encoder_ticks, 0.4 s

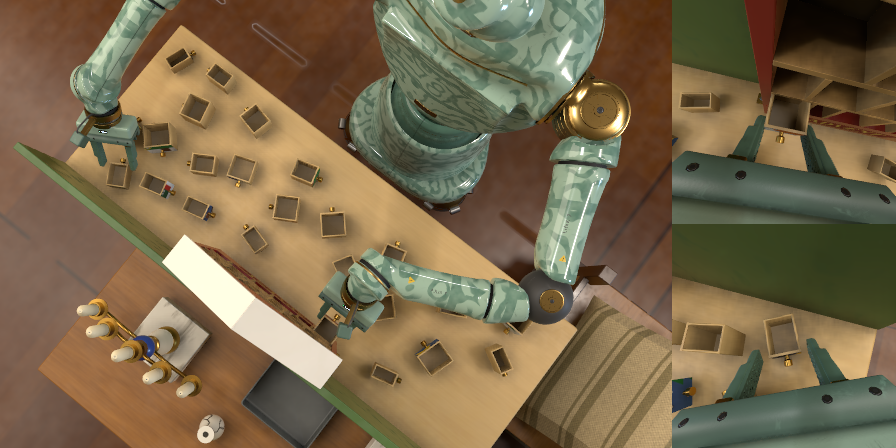R joints 83 56 -88 55 129 -53 -31, 657 -460 39, 49 29 -82, 50 -87 -1, 58. L joints 92 30 -88 95 76 -89 97, 634 124 119, 56 0 -83, 0 -100 0, 47. Torso joints 255. Base. Camera 569 84 1335, -8 -6 -100, -62 79 0
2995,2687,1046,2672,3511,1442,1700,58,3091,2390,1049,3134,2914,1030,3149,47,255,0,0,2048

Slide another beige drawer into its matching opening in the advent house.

2984,2663,1026,2634,3539,1465,1660,58,3089,2369,1057,3074,2910,1056,3103,37,255,0,0,2048
